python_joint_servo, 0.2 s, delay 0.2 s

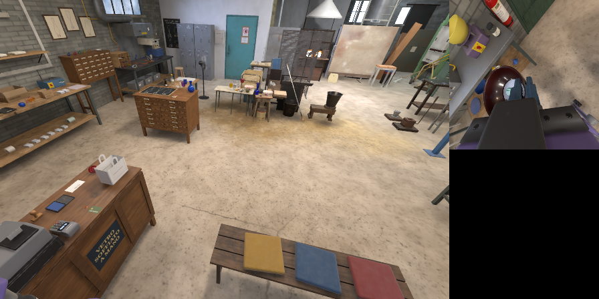R joints 18 -1 3 34 16 0 5, 510 -138 1174, 70 -15 -70, -51 -79 -34, 11. Torso joints 107. Base. Camera -10 569 2071, -79 -18 -58, -24 97 3
arm.servo_j([0.315, -0.012, 0.047, 0.593, 0.276, 0.006, 0.089])
arm.gripper.move(0.011)
torso.move(0.107)
base.move(0.000, 0.000, 0.000)

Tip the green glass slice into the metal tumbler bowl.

arm.servo_j([0.317, -0.013, 0.049, 0.594, 0.275, 0.005, 0.088])
arm.gripper.move(0.000)
base.move(0.127, 0.023, 0.002)
